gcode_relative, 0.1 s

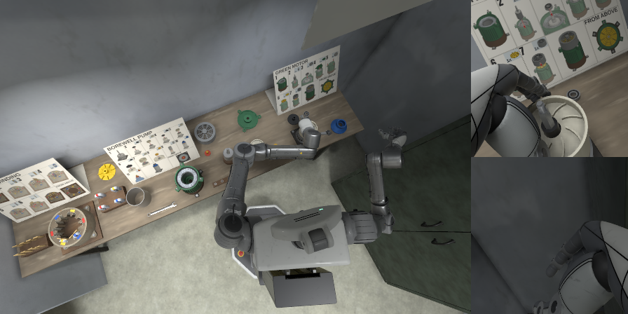R 520 -557 291, 76 12 -64, 16 -99 0, 21, tips 14 25 134, 16 77 136, 7 47 80, -11 43 71. L 615 -235 124, 8 -32 -94, -97 -25 0, 104, tips 9 11 133, 26 -112 135, 7 -113 135, -11 -44 71. Base. Camera 97 202 1436, 28 -1 -96, -7 -100 -1

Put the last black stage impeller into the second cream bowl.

T1 G91 G1 X0.0 Y0.0 Z0.0 A0.0 B0.0 C0.0 S21.3
T2 G91 G1 X-0.7 Y2.5 Z7.9 A0.0 B0.0 C0.0 S103.2
